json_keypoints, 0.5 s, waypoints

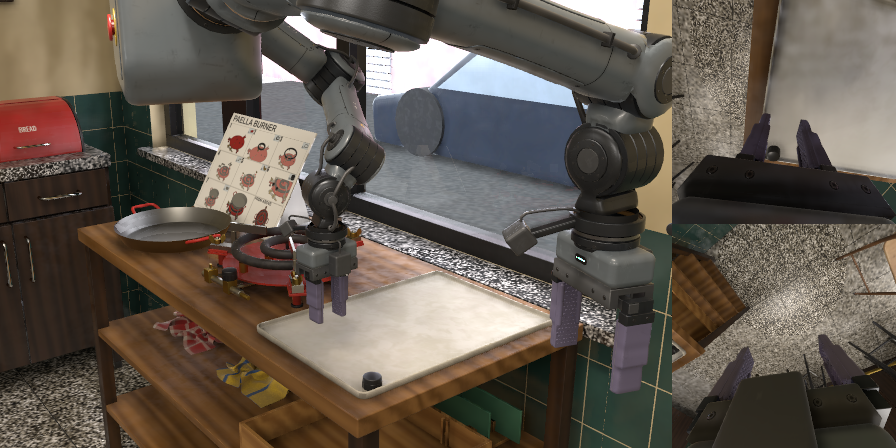R 337 -519 1118, 0 0 -100, 0 -100 0, 94. L 222 46 946, 0 0 -100, 93 36 0, 38. Base. Camera -124 -1126 1484, 28 91 -30, 95 -30 -1
{"right": {"points": [336.8, -519.0, 1237.6, 336.8, -462.2, 1117.5, 336.7, -576.2, 1117.7]}, "left": {"points": [221.1, 46.8, 1066.3, 248.9, 56.9, 946.4, 194.3, 36.1, 946.3]}, "base": [0.0, 0.0, 0.000]}

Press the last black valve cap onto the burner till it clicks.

{"right": {"points": [336.6, -518.8, 1237.4, 336.6, -461.7, 1117.4, 336.5, -575.7, 1117.4]}, "left": {"points": [260.6, -60.6, 1054.5, 288.2, -50.5, 934.5, 233.6, -71.2, 934.4]}}
